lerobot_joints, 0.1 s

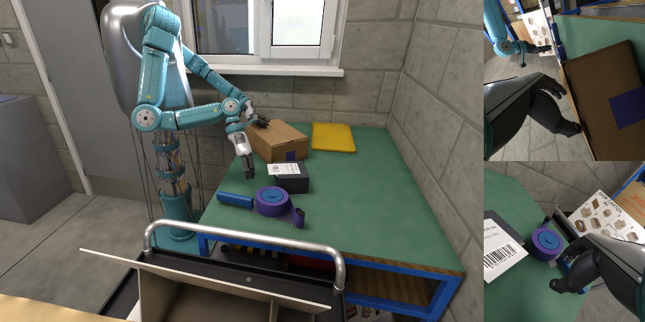R joints -25 13 23 119 -18 -91 92, 202 -510 922, 12 -7 -99, -27 -96 3, 50, tips 15 14 124, 22 79 125, 4 79 126. L joints 49 1 -92 54 -15 15 -7, 453 -180 939, 70 -55 -45, 59 80 -6, 69, tips 14 -5 124, 21 -89 125, 4 -89 125. Torso joints 473. Base. Camera -134 -1227 1409, 35 80 -49, 91 -41 -3
{"right_j1.pos": -25.1, "right_j2.pos": 12.8, "right_j3.pos": 23.0, "right_j4.pos": 119.0, "right_j5.pos": -17.9, "right_j6.pos": -90.7, "right_j7.pos": 92.1, "right_grip.pos": 52, "right_thumb_x.pos": 14.9, "right_thumb_y.pos": 14.5, "right_thumb_z.pos": 124.2, "right_index_x.pos": 21.5, "right_index_y.pos": 79.2, "right_index_z.pos": 125.5, "right_middle_x.pos": 4.1, "right_middle_y.pos": 79.5, "right_middle_z.pos": 125.5, "left_j1.pos": 48.7, "left_j2.pos": 0.5, "left_j3.pos": -91.7, "left_j4.pos": 54.2, "left_j5.pos": -14.9, "left_j6.pos": 15.3, "left_j7.pos": -7.3, "left_grip.pos": 72, "left_thumb_x.pos": 14.3, "left_thumb_y.pos": -4.8, "left_thumb_z.pos": 124.2, "left_index_x.pos": 21.1, "left_index_y.pos": -88.7, "left_index_z.pos": 125.4, "left_middle_x.pos": 3.7, "left_middle_y.pos": -89.4, "left_middle_z.pos": 125.1, "t1.pos": 472.7, "forward.pos": 0.0, "left.pos": 0.0, "turn_left.pos": 0.0}

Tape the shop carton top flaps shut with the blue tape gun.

{"right_j1.pos": -22.6, "right_j2.pos": 11.6, "right_j3.pos": 27.0, "right_j4.pos": 115.1, "right_j5.pos": -17.9, "right_j6.pos": -94.1, "right_j7.pos": 94.5, "right_grip.pos": 52, "right_thumb_x.pos": 15.1, "right_thumb_y.pos": 13.9, "right_thumb_z.pos": 124.2, "right_index_x.pos": 21.5, "right_index_y.pos": 79.3, "right_index_z.pos": 125.5, "right_middle_x.pos": 4.2, "right_middle_y.pos": 79.0, "right_middle_z.pos": 125.5, "left_j1.pos": 48.6, "left_j2.pos": 0.3, "left_j3.pos": -91.9, "left_j4.pos": 53.6, "left_j5.pos": -14.9, "left_j6.pos": 15.5, "left_j7.pos": -7.2, "left_grip.pos": 74, "left_thumb_x.pos": 17.1, "left_thumb_y.pos": -4.4, "left_thumb_z.pos": 124.4, "left_index_x.pos": 22.9, "left_index_y.pos": -90.1, "left_index_z.pos": 125.6, "left_middle_x.pos": 4.1, "left_middle_y.pos": -89.2, "left_middle_z.pos": 125.2, "t1.pos": 472.6, "forward.pos": 0.0, "left.pos": -0.1, "turn_left.pos": 0.0}
